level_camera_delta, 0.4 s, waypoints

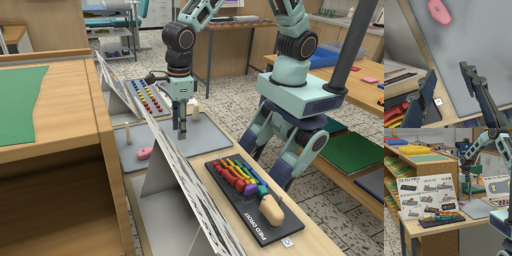R -30 427 643, 0 100 -1, -31 1 95, 49. Base. Camera 1389, 1 55 83, 100 -3 0

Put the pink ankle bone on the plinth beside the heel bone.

R412518484501466500500 B500500500
